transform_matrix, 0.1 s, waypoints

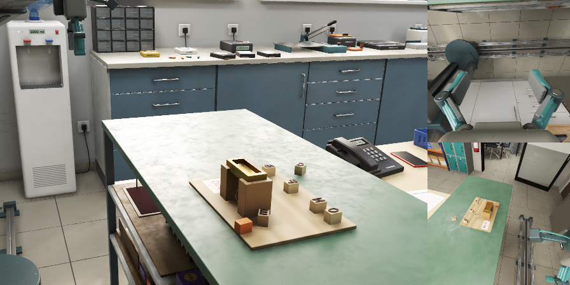R 348 -495 311, 0 0 -100, 0 -100 0, 96. Base. Camera 195 -1695 469, 39 87 -31, 92 -40 3
matrix: 1.000 0.000 0.000 0.348 0.000 -1.000 -0.002 -0.495 0.000 0.002 -1.000 0.311; gripper: 0.096
base: 0.000 0.000 0.000

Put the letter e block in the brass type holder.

matrix: 1.000 0.000 0.000 0.348 0.000 -1.000 0.000 -0.497 0.000 0.000 -1.000 0.310
base: 0.000 -0.024 0.000
